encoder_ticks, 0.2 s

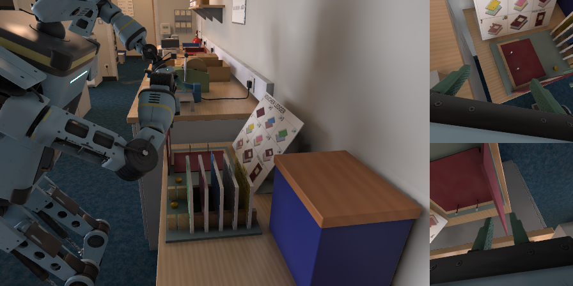R joints 78 -5 -58 98 54 -95 -8, 403 160 193, 0 47 -88, -100 2 0, 30. L joints 18 132 -19 128 -26 7 -45, 457 373 265, 56 -32 -76, -50 -86 0, 110. Torso joints 409. Base. Camera 445 -911 591, 13 90 -41, 99 -14 1
2931,1991,1387,3165,2661,965,1954,30,2256,3552,1832,3502,1757,2127,1536,110,409,0,0,2048

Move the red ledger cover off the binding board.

2918,1988,1372,3142,2643,991,1944,30,2256,3553,1832,3503,1757,2127,1537,110,409,0,0,2048
